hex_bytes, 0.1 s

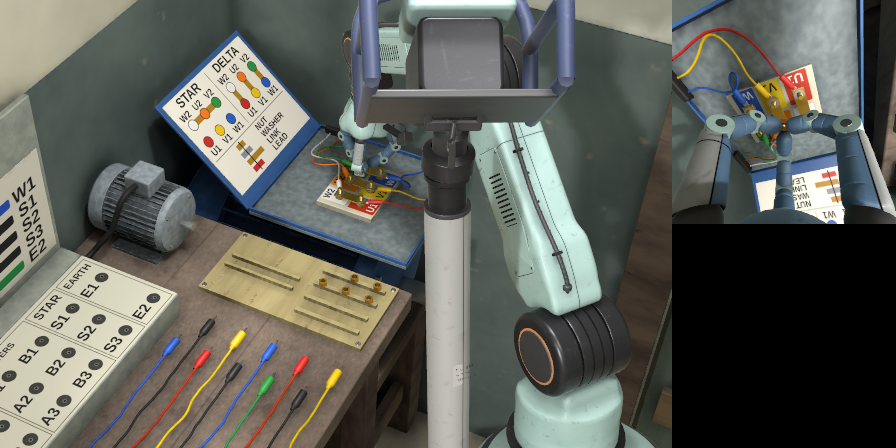R 70 1268 1538, -1 100 0, -97 -1 -23, 7, tips 0 -11 133, 10 6 133, -10 6 132. Base. Camera 1344, 1 67 74, 100 -2 0

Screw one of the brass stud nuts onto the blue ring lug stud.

78F7708437FD805727FFF800800800800800800800800800800800800
